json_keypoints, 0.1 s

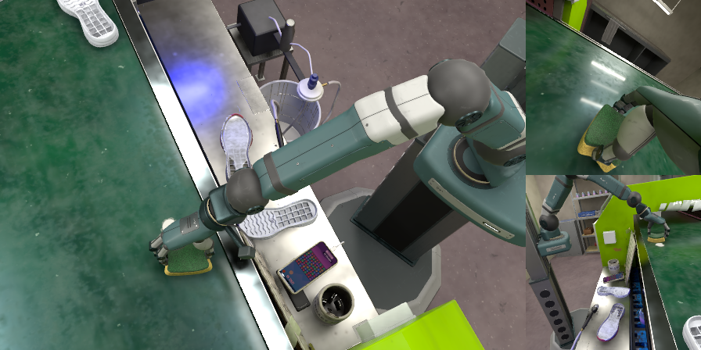R 619 -354 338, 11 10 -99, 70 -71 0, 67, tips 15 3 124, 21 85 126, 5 87 125. Camera 811 -144 1356, -38 -18 -91, -61 79 10
{"arm": {"points": [605.4, -366.6, 456.2, 588.0, -323.1, 337.4, 649.2, -385.5, 337.8], "thumb": [14.8, 3.3, 123.9], "index": [21.2, 84.6, 125.6], "middle": [4.6, 86.8, 125.2]}}

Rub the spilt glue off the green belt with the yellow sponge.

{"arm": {"points": [602.0, -372.9, 444.1, 589.9, -334.4, 325.3, 640.7, -387.1, 325.7], "thumb": [15.0, 9.7, 124.3], "index": [21.2, 81.7, 125.6], "middle": [4.6, 84.5, 125.0]}}
